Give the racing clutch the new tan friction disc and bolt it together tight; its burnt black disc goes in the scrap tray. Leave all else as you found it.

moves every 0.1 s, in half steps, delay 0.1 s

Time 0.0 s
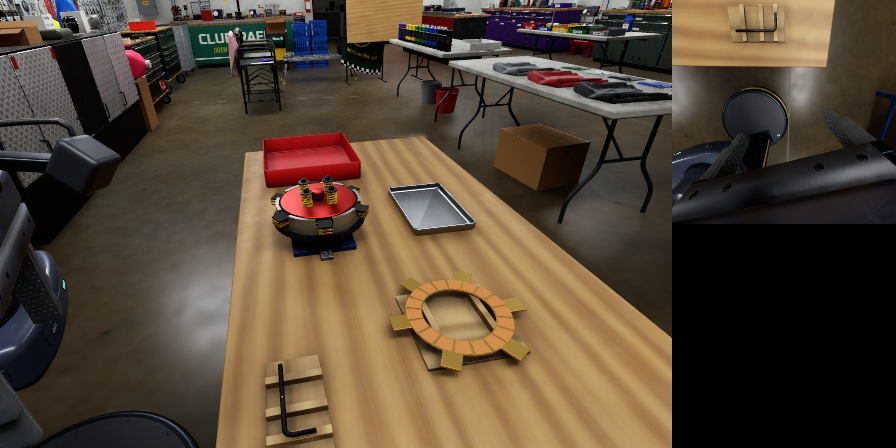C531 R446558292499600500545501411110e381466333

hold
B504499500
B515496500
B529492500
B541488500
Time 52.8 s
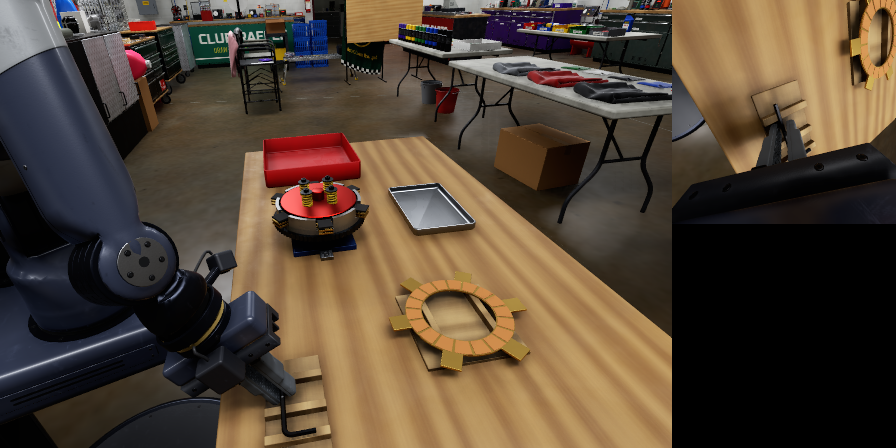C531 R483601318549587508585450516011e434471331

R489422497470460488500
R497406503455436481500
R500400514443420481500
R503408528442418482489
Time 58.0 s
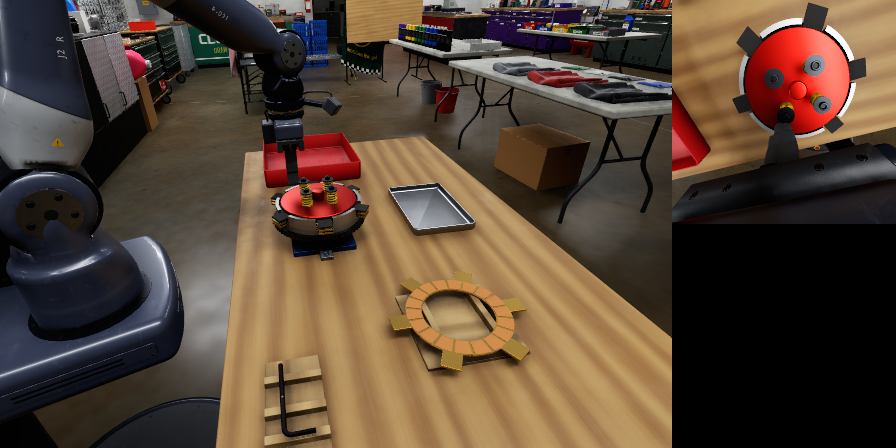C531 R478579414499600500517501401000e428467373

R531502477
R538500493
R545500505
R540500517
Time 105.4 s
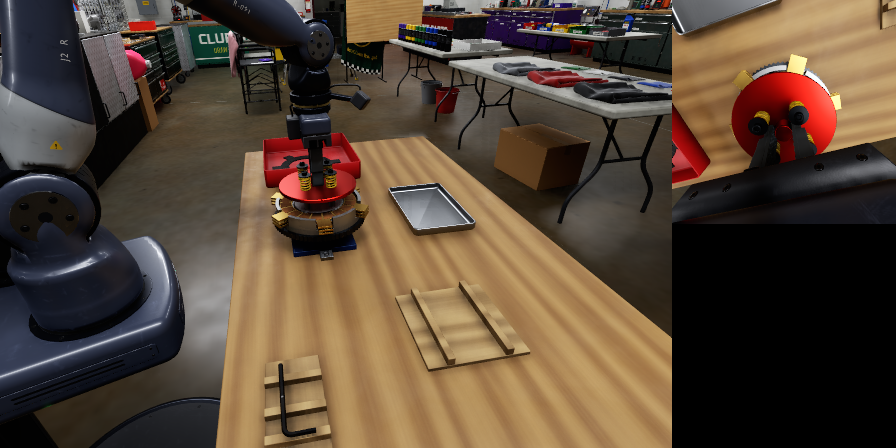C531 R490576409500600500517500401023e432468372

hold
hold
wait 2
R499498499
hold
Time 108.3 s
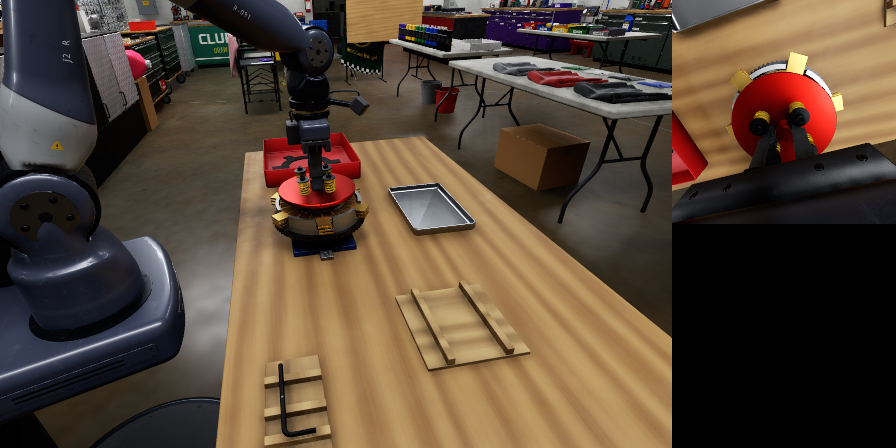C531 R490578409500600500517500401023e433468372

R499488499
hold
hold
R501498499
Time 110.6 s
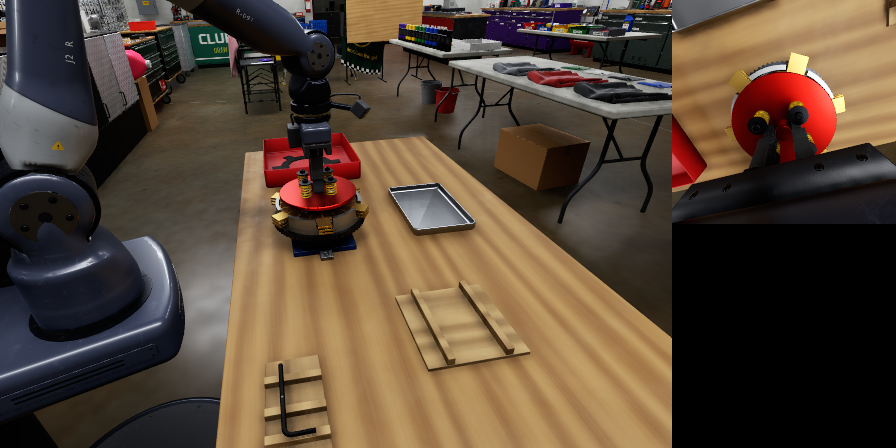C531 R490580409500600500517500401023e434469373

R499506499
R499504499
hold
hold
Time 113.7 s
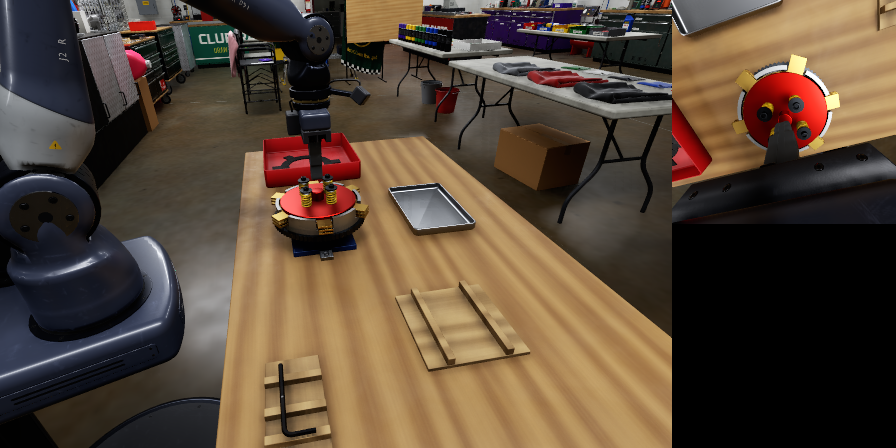C531 R490574410500600500517500401000e432468372

R496526496
R476524499
R456514505
R455506503
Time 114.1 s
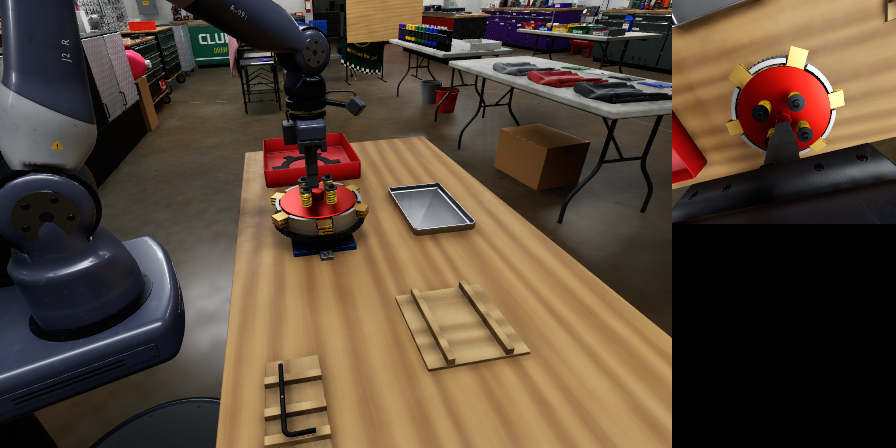C531 R487579409500600499517499401000e432468373

R460504506
R472504517
R482504533
R496506541503500500500
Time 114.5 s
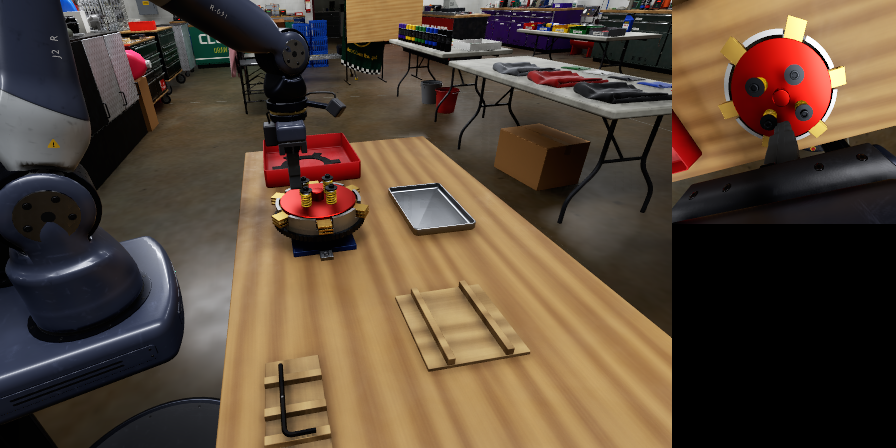C531 R479579410500600499517499401000e428467371

R506506540
R523502528
R534502517
R544502507
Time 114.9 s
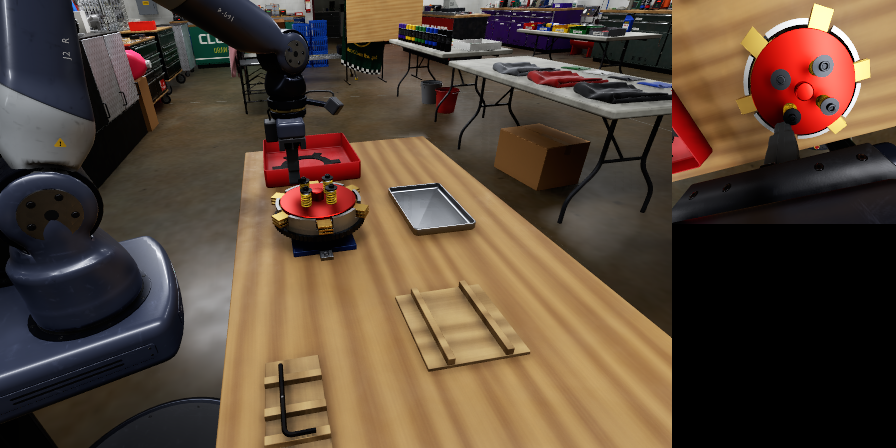C531 R480579418499600500516500401000e429468375

R538500493
R527500479
R518500465
R505500455
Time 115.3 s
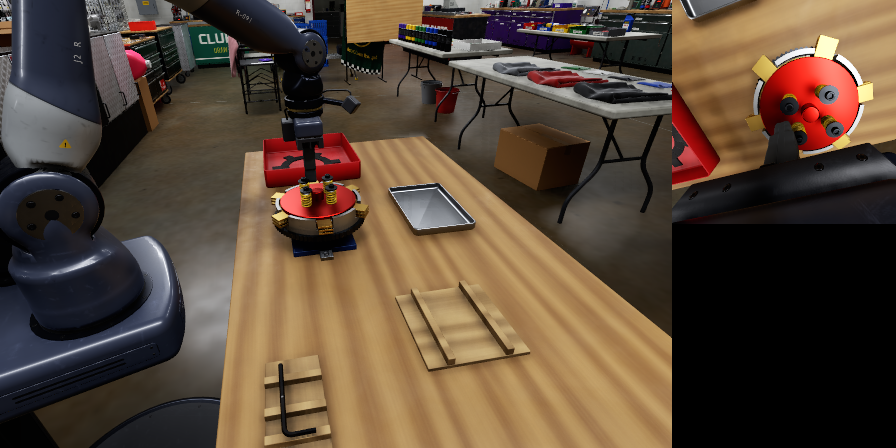C531 R487580418500600501516501401000e433469376

R493500456
R477500469
R466500480
R456500490
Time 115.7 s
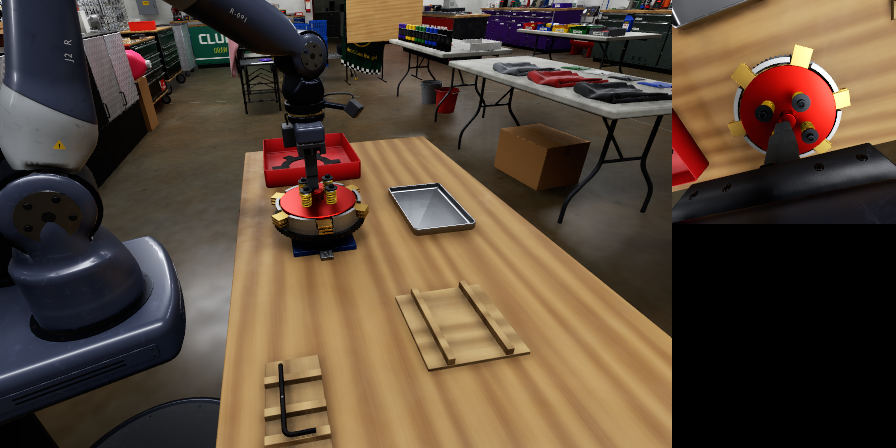C531 R487580410501600500516500401000e432468373

R460500503
R473500519
R483498534
R496498541
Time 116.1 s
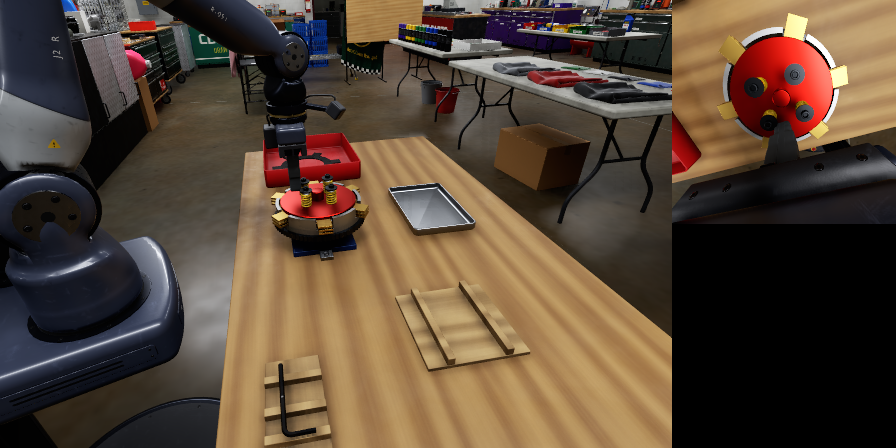C531 R479580411500600499516499401000e428467372

R507498538
R521498527
R534498517
R544498507
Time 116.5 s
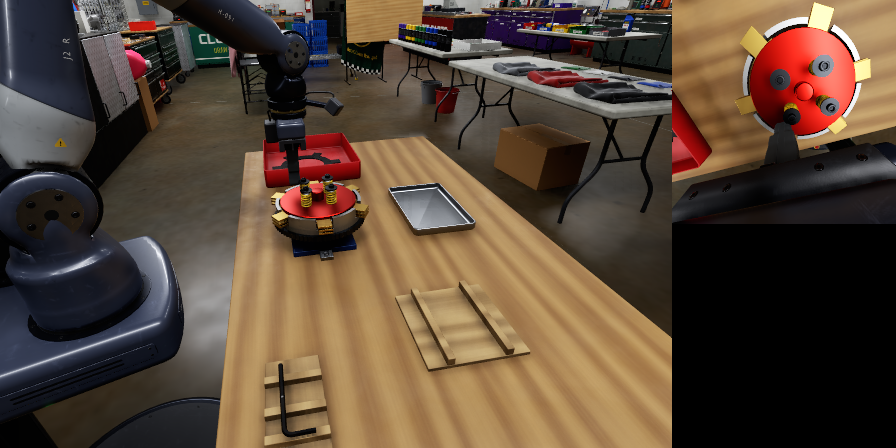C531 R480580418499600499516500401000e430468375

R542498494
R534498480
R529498464
R518496453
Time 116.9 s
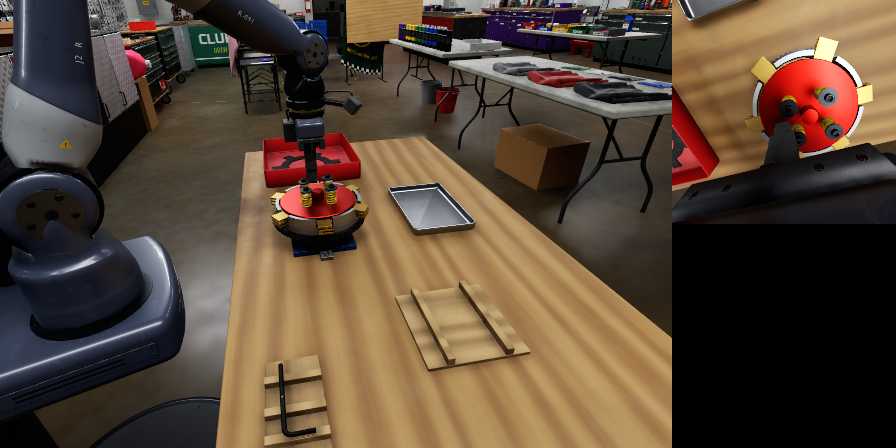C531 R488580417500600501516501401000e434470377

R511492455
R505494469
R503498486
hold
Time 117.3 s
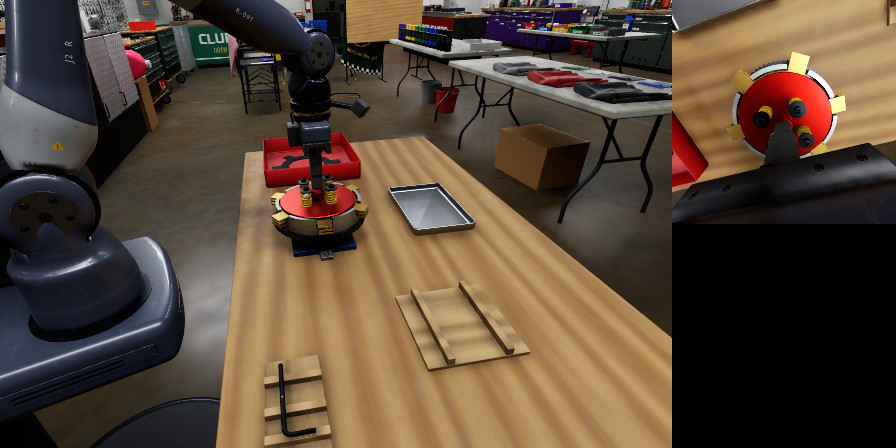C531 R490579409500600500516500401000e434469373

R500498497
hold
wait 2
R496500476
R493500453
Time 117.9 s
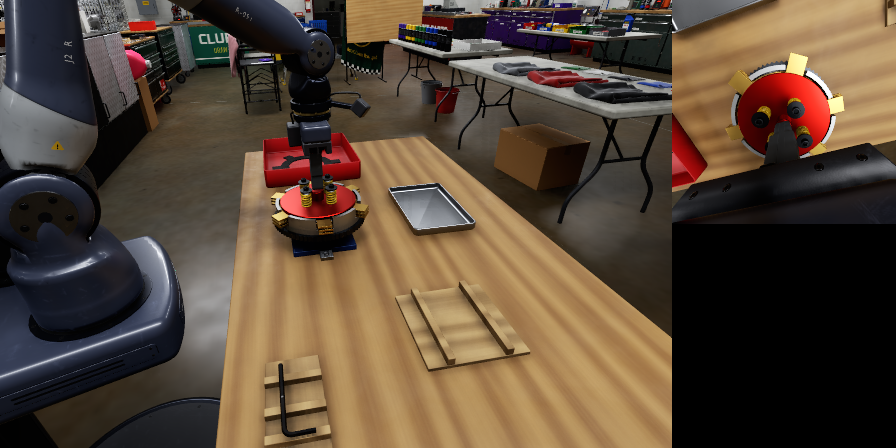C531 R490579409500600500517500401000e434469373

R494500452
R490500459
R477502469
R465502482
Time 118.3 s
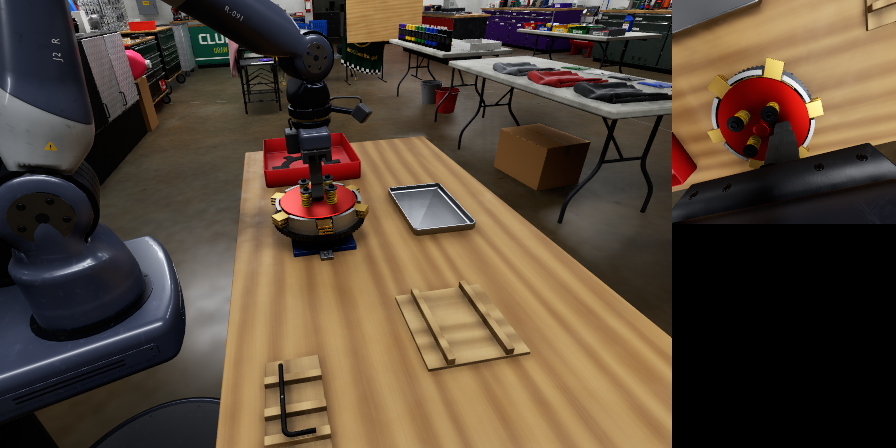C531 R490579400501600501516500401000e432467369

R455502492
R462502505
R473502519
R482504533
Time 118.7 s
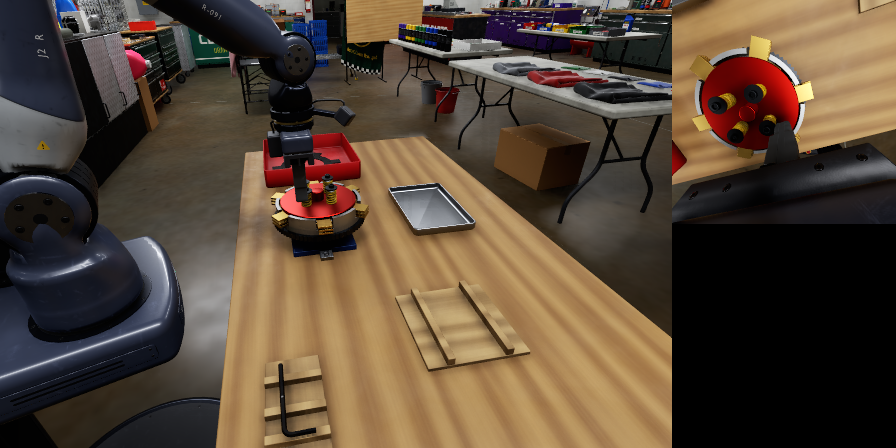C531 R483579397500600499516499401000e427466367

R496504541
R506502540
R521500530
R534500517
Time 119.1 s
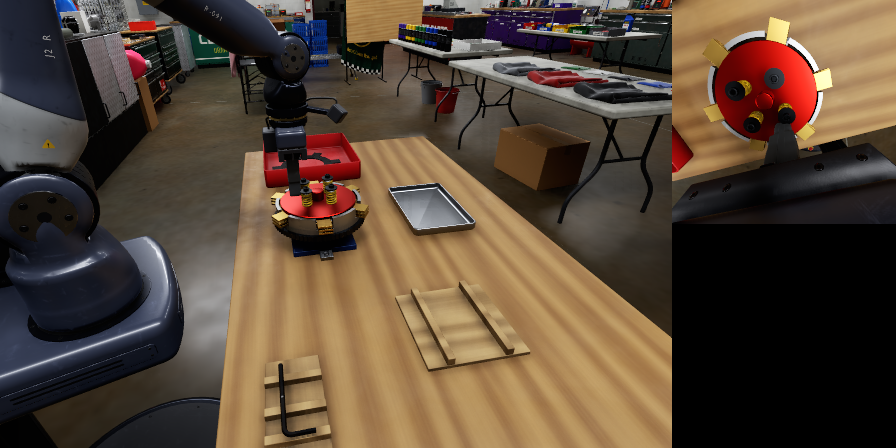C531 R480580405499600499516499401000e427466369

R545500508
R542500494
R528500480
R518500465
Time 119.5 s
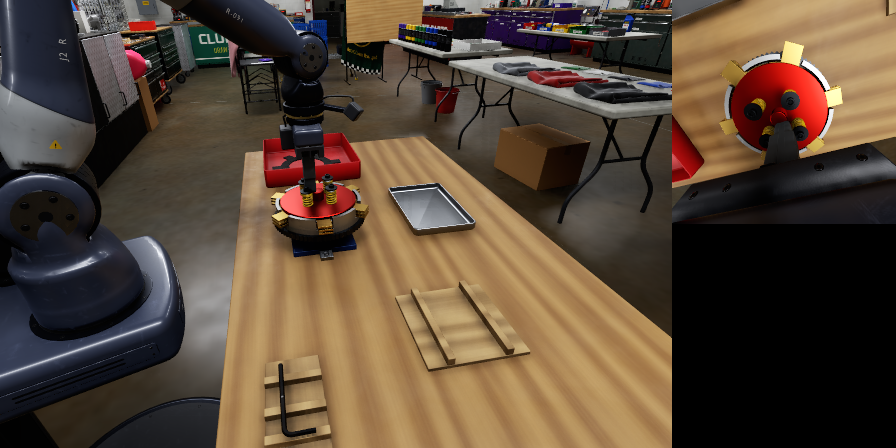C531 R488580408499600501516501401000e432468372

R505500455
R493500459
R477500472
R465498482
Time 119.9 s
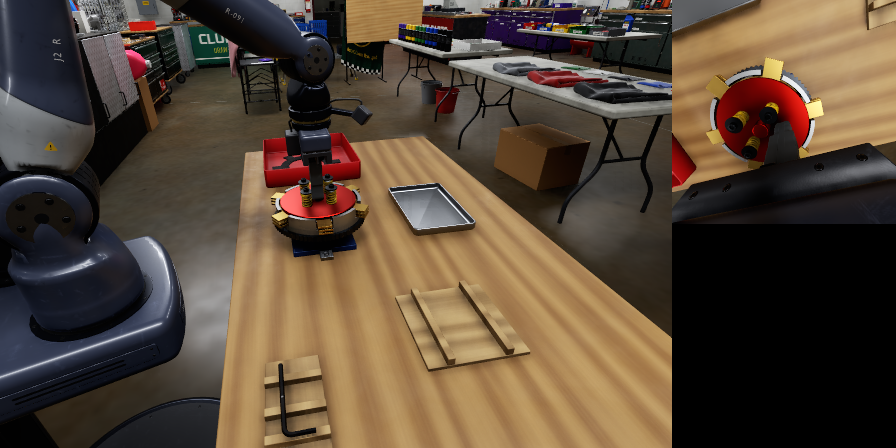C531 R490580400501600501516501401000e432468369

R458498492
R463498503
R472498517
R482498533
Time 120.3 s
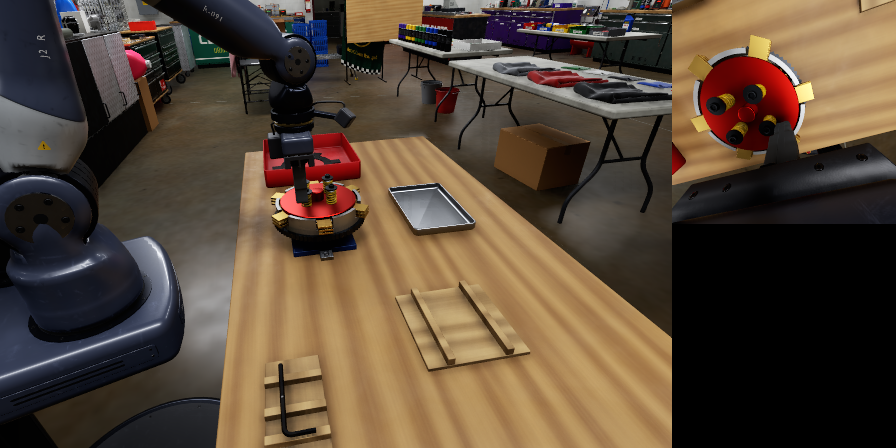C531 R483580397500600499516499401000e427466367

R496498541
R506498540
R520498534
R533498529
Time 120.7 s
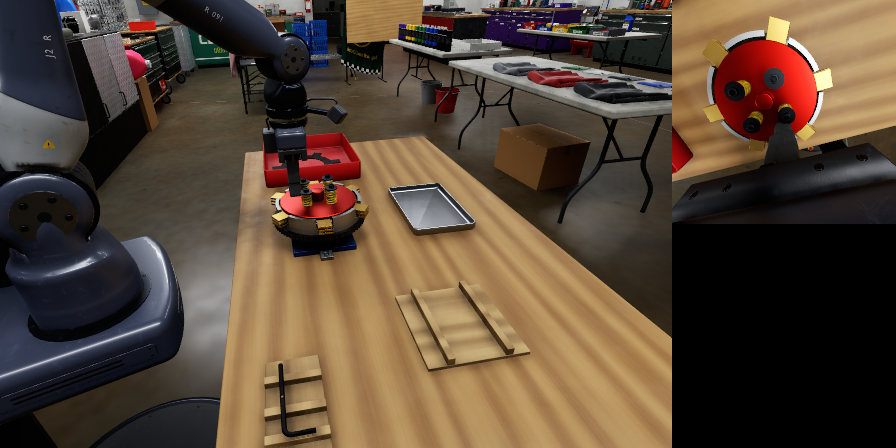C531 R480580405499600499516499401000e427466369

R550494521
R551494511
R530496504
hold
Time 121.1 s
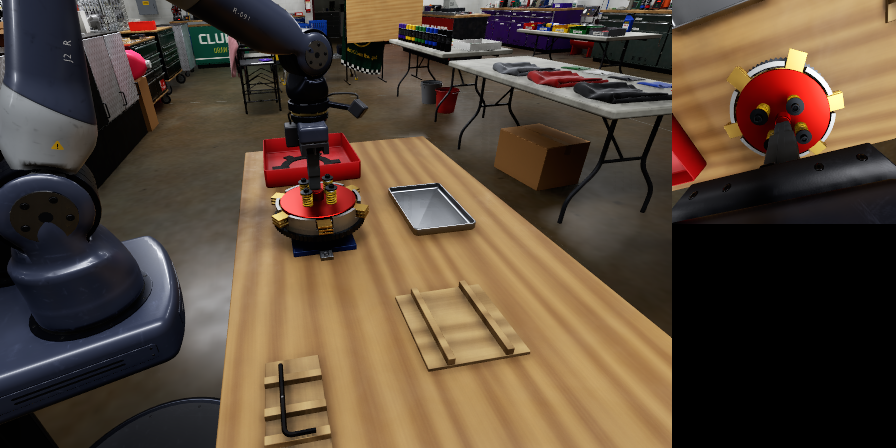C531 R490579409500600500516500401000e433469373

R500498500
hold
R504500499
R523500494
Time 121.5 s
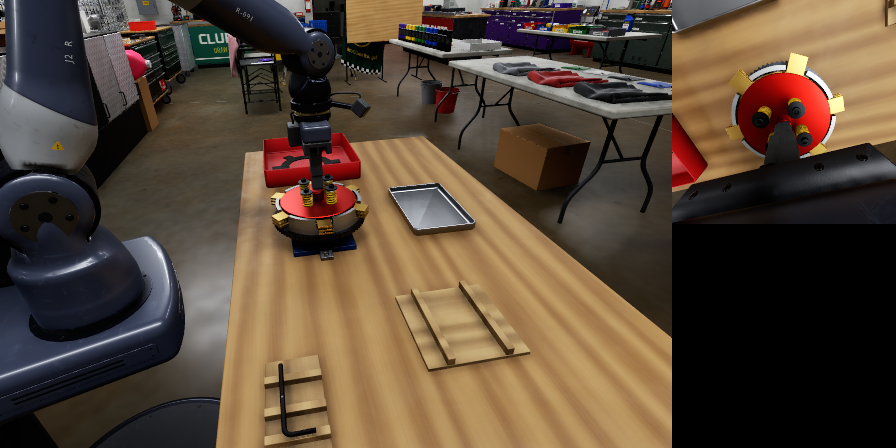C531 R490579409500600500516500401000e434469373

R541500493
R544500495
R540502491
R528502477
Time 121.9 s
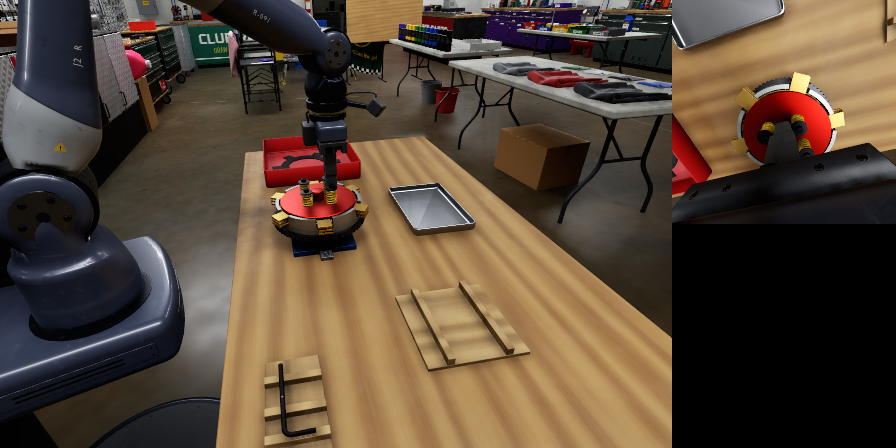C531 R498579410500600501516501401000e438471374

R515502462
R502502455
R490504459
R477504469
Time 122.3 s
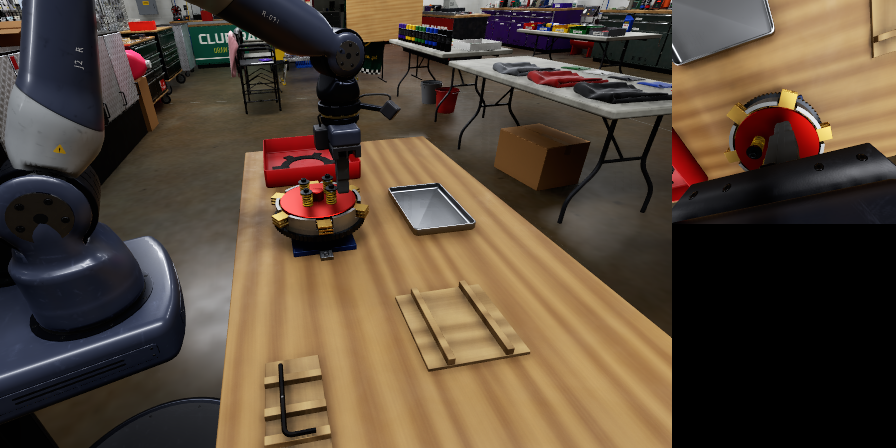C531 R502579403501600501516501401000e440471373

R465504482
R456504493
R460502503
R472502517
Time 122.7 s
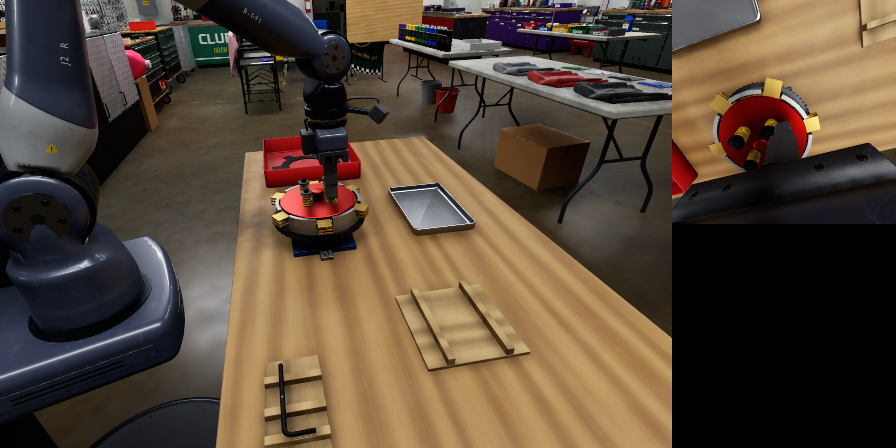C531 R496579399501600500516500401000e436469370

R482502533
R492502542
R506502540
R521502530
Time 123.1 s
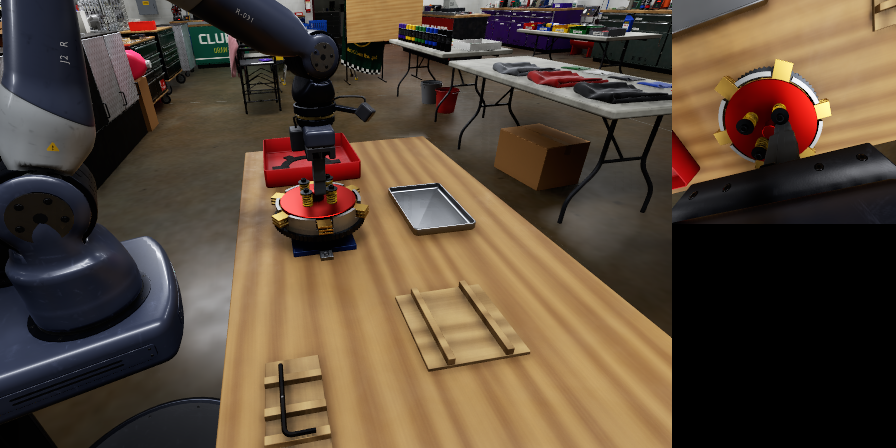C531 R492579405499600499516499401000e435469372

R534500517
R544500507
R541500493
R527500479
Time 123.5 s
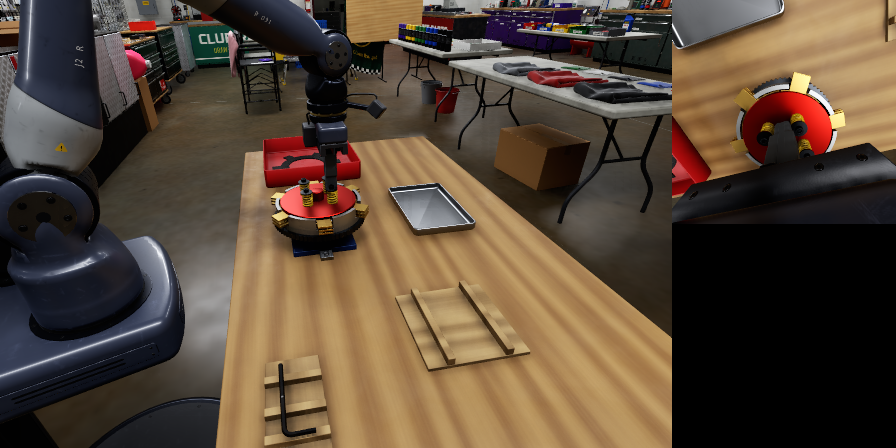C531 R498580410499600500516501401000e439471375

R517500463
R502500455
R491500460
R477500472
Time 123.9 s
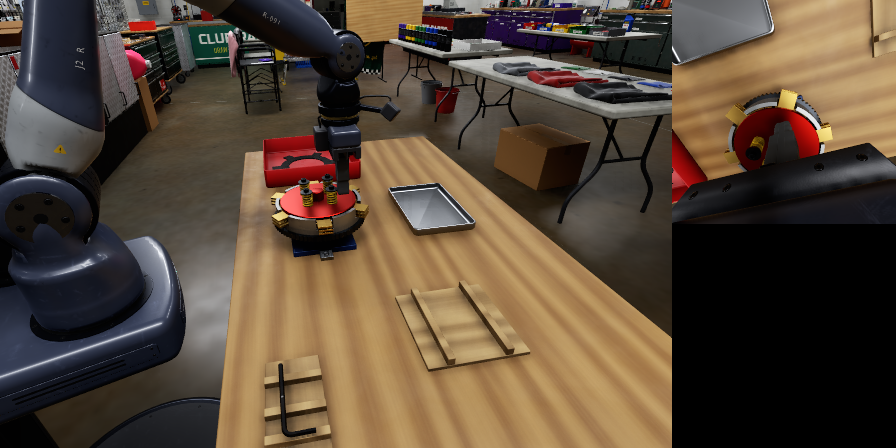C531 R502580403500600501516501401000e441471373

R465500482
R456500490
R460500503
R465498516
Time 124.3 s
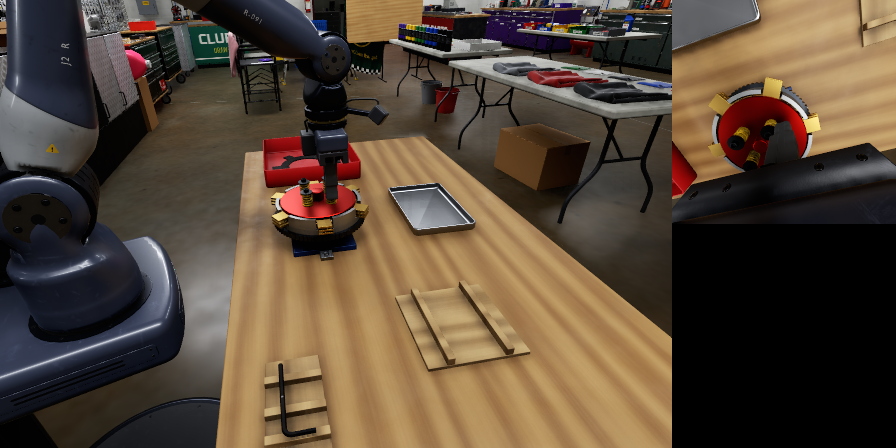C531 R496580399501600500516500401000e437469370

R469498531
R481496548
R488494547
R492496528
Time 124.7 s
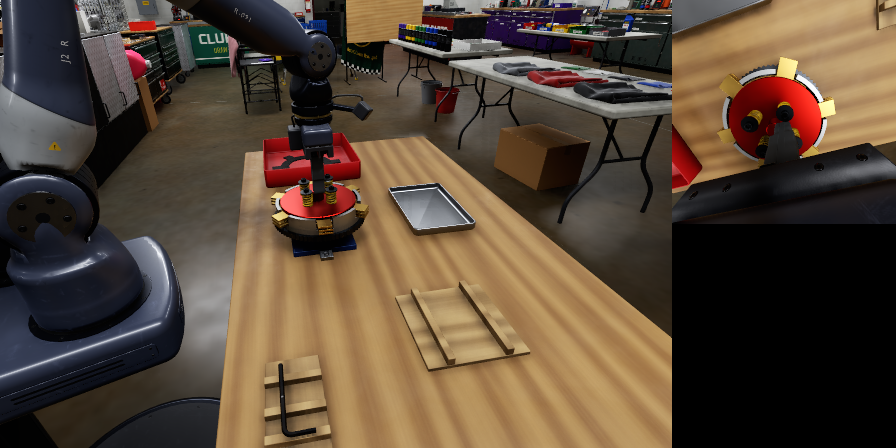C531 R491579407500600500516499401000e434469372

hold
hold
hold
hold
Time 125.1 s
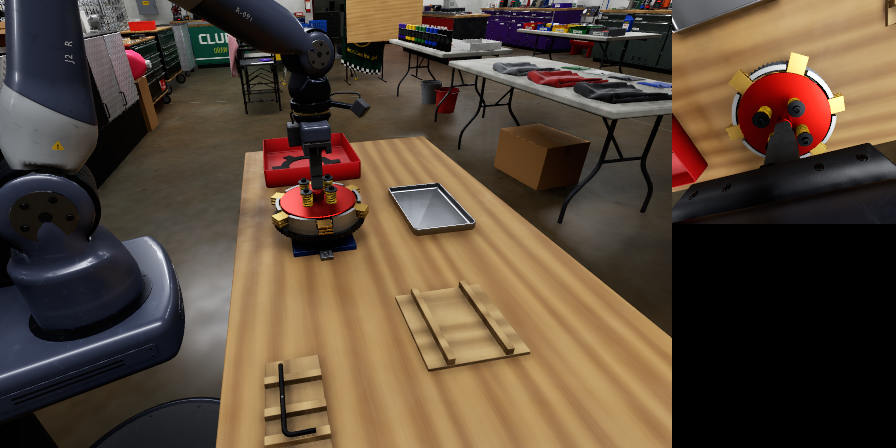C531 R490579409500600500516500401000e434469373

hold
R500498497
hold
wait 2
R503500523
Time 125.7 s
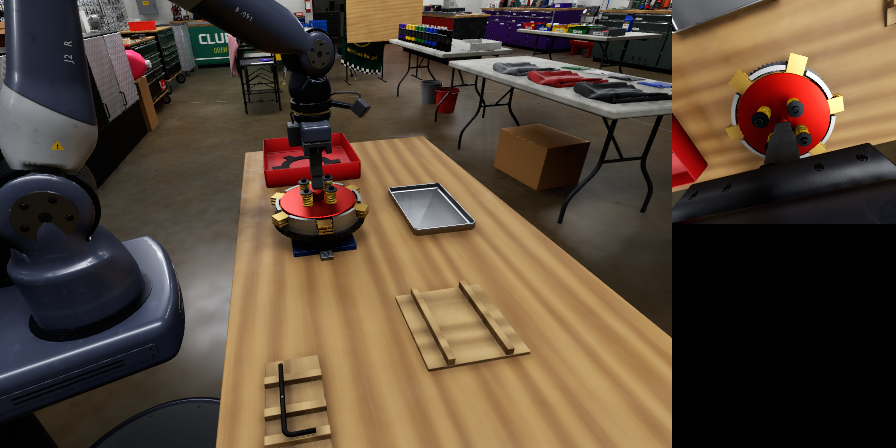C531 R490579409500600500516500401000e434469373

R505500544
R505502544
R507502538
R523502528
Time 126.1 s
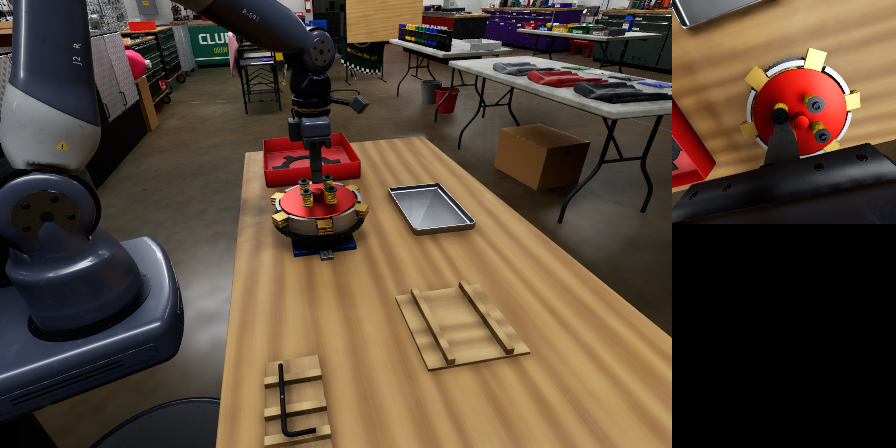C531 R490579416499600499516499401000e435470376

R535502515
R545504505
R542504491
R527504476
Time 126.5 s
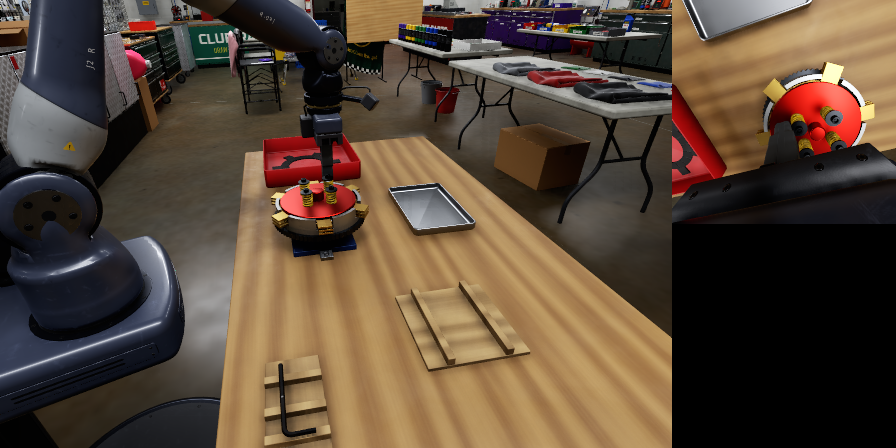C531 R496579421499600501516501401000e439472379

R517504460
R504504453
R493504459
R479502470
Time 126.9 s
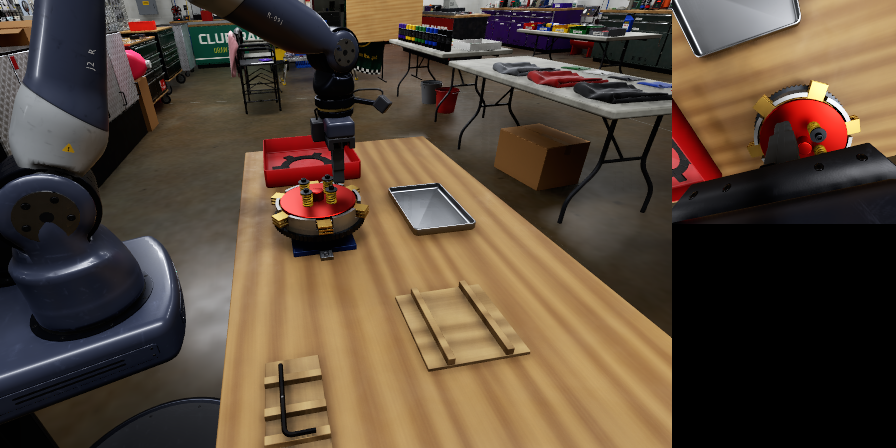C531 R500579415500600501516501401000e441473378

R464502479
R456502490
R462502502
R473500516
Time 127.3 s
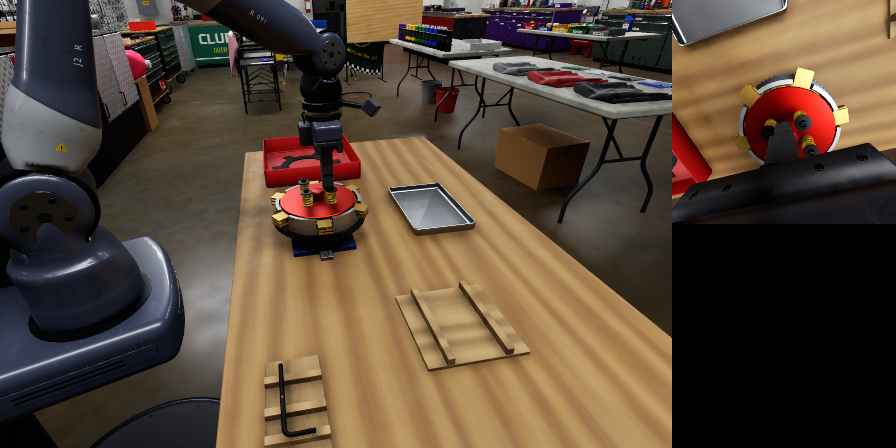C531 R494579411501600500516500401000e437470375

R482500530
R493500541
R505500538
R521500527
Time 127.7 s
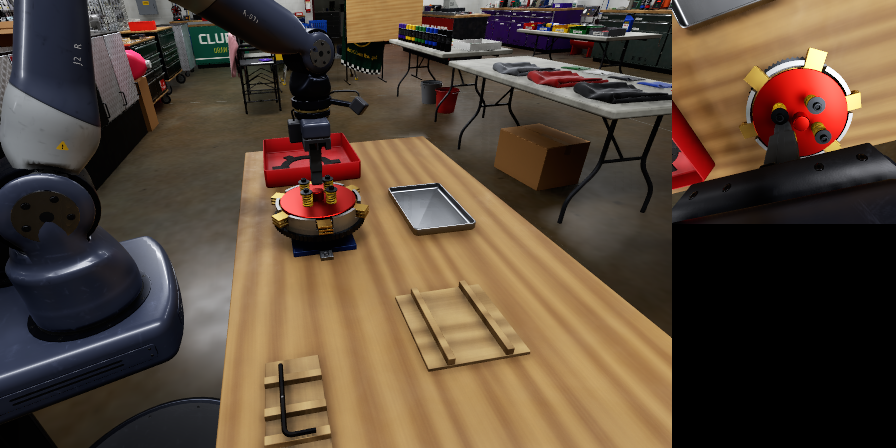C531 R490579416499600499516499401000e436470377

R534500517
R545500508
R544500493
R528500477
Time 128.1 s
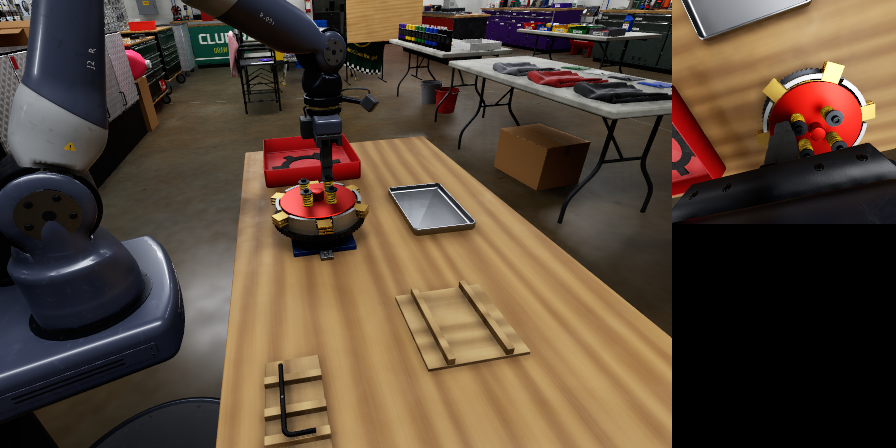C531 R496580421499600500516500401000e439472380

R518500462
R504500453
R493500456
R478498462
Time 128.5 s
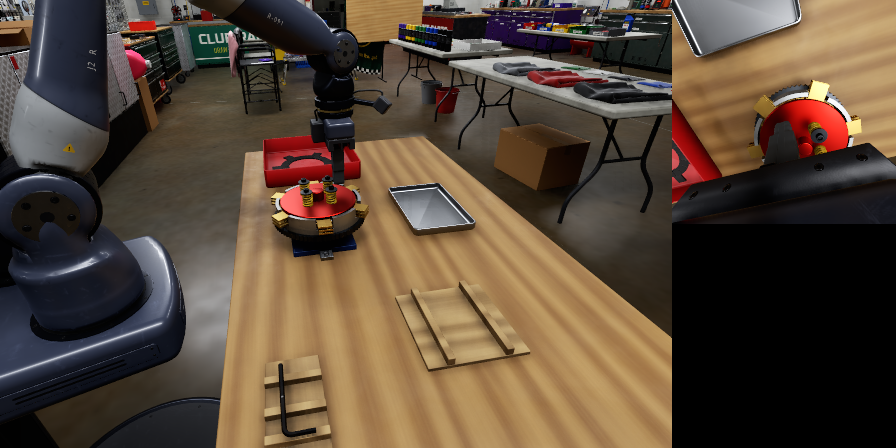C531 R500580415501600501516501401000e441473378

R466498469
R453496479
R455494486
R472496492
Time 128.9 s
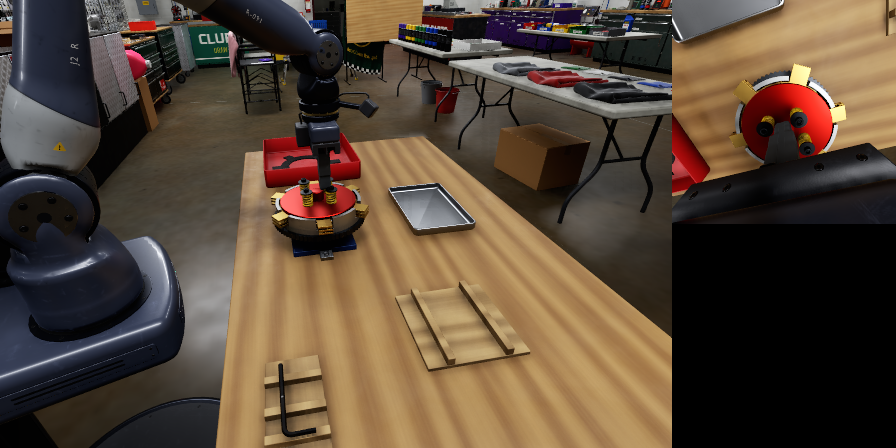C531 R493579409500600500516500401000e436470374

hold
R499500499
hold
R499494499503504500524
R499472493511526497500
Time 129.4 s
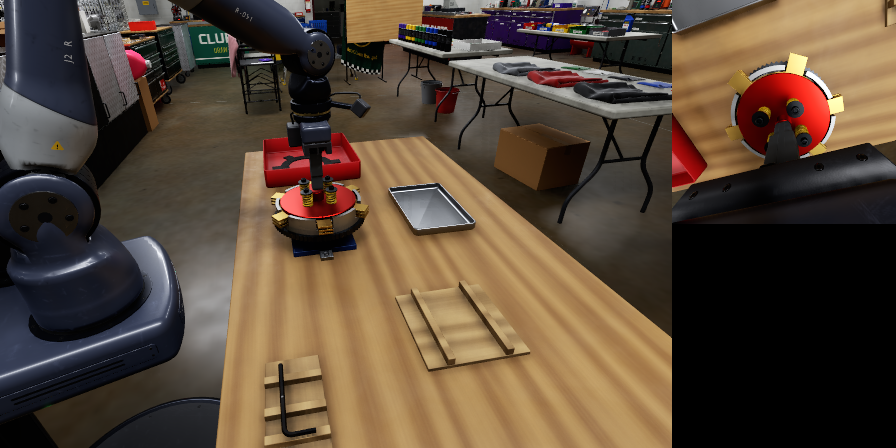C531 R490579409500600500516500401000e434469373

R497452483520554494500
R491464455524576498500
R488486429524592507500
R485502418524598513500
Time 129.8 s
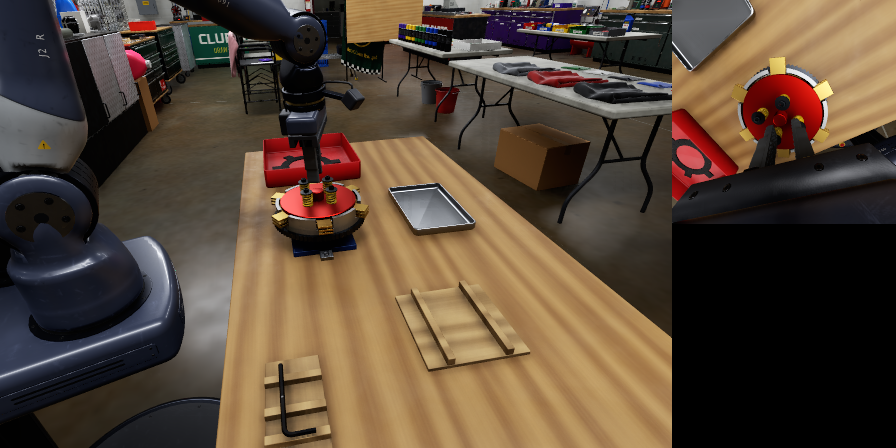C531 R489572404504599512480513403024e425465365

R485510418521600515500
R484512420521600515500
R487512422521596515500
R487512422521596515500
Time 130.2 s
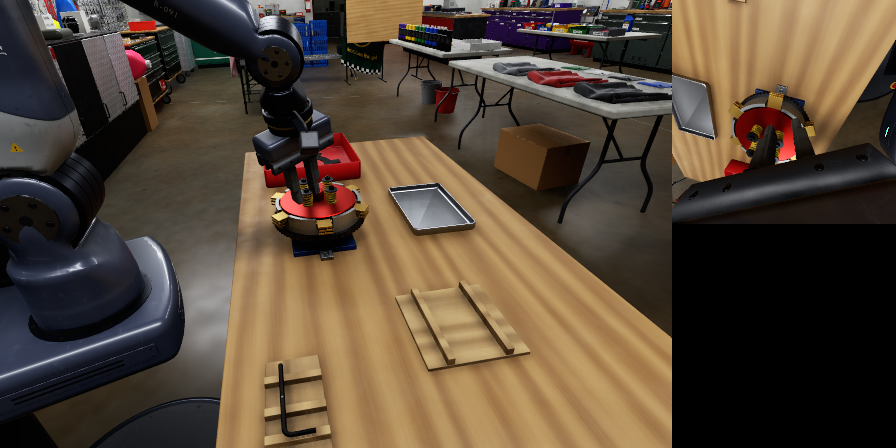C531 R486574387508597525417520448024e417464358

R485512424521596515500
R485510424523598517500
R485510427521598515500
R487512425523600514500
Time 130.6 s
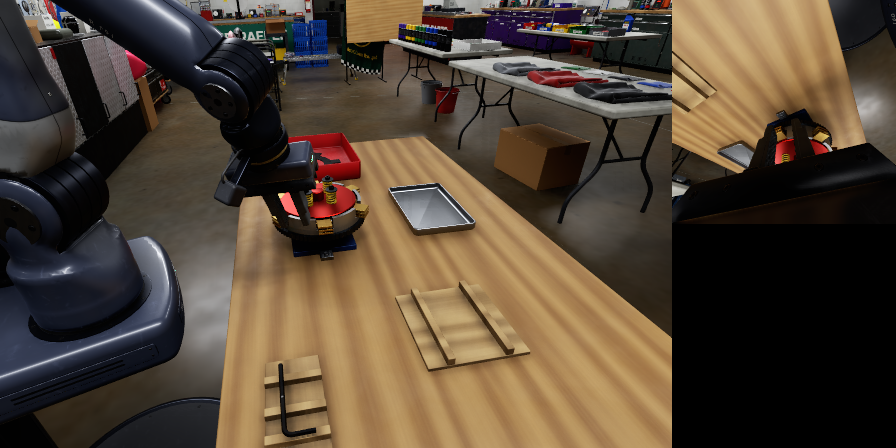C531 R483576370518593532403511521024e412463355

R487512425524596513500
R487512425526596514500
R485512427527596513500
R485512427527596510500
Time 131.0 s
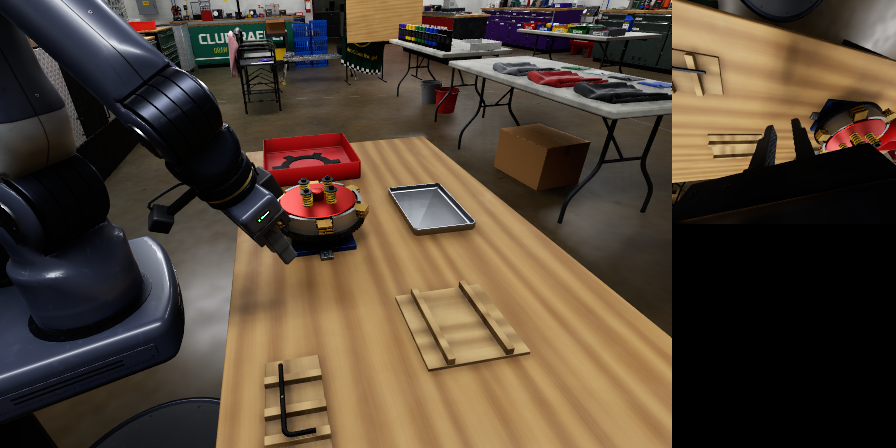C531 R480579354532590531445492583024e409463355

R485512424527598510500
R487512425530596510500
R485512424533594507500
R487514419533596507500
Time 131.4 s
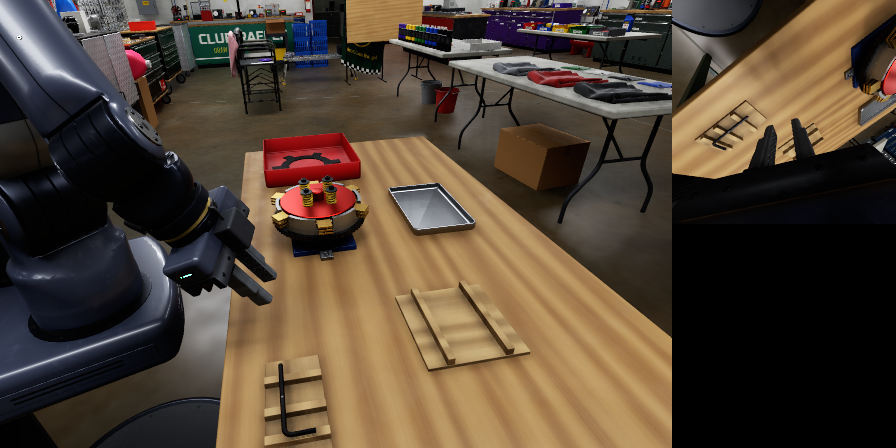C531 R477581337545587521516469594024e409463354

R488518421534596505500
R501536431538592510500
R514554443541582512500
R521554467530556510500
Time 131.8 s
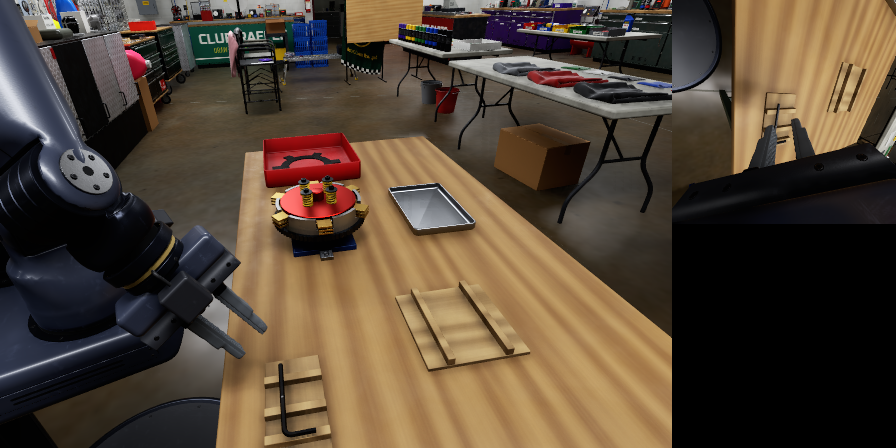C531 R475586321551585509573451548024e415464347

R520542491517528506500
R516526501509512503500
R507512501
R503502503500502500500
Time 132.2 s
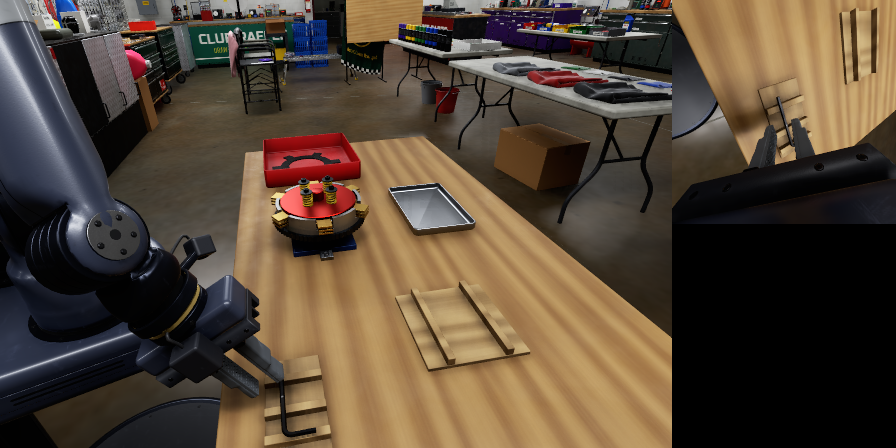C531 R479595317549587509585450517024e427467336

hold
hold
R500500500
hold
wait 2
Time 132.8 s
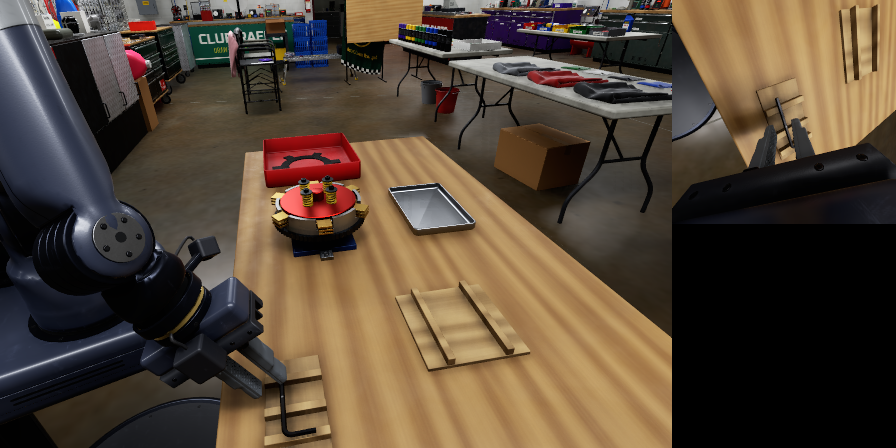C531 R480596317549587509585450516024e427468336

hold
hold
R500500503
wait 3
R507514501500500500488
R516528504500502500500
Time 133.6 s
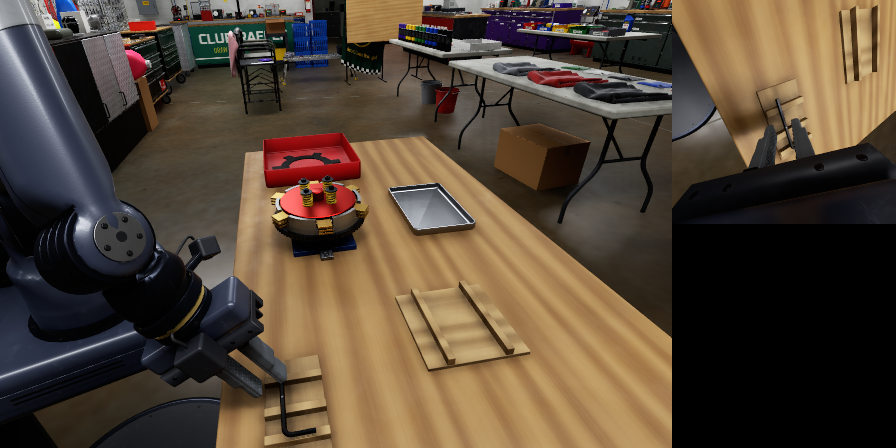C531 R480596317549587509585450516024e427468336

R516528504
R510518504
R504508501
hold
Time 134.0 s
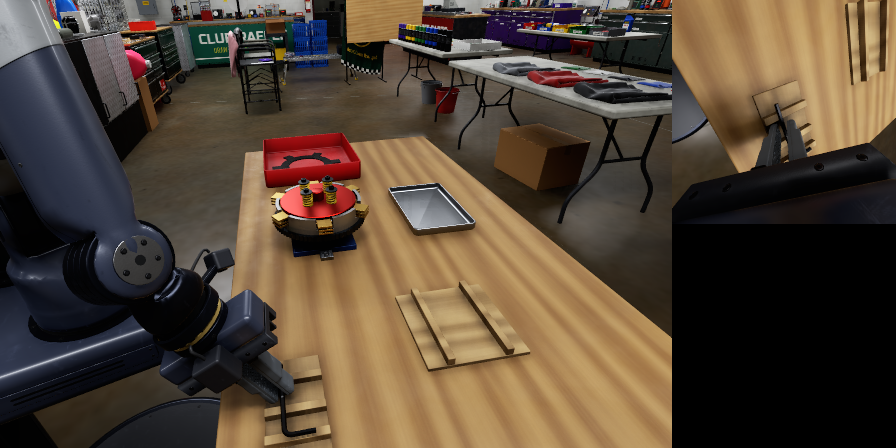C531 R483601318549587508585450515012e434470331

hold
R500500500500500500488
hold
hold
hold
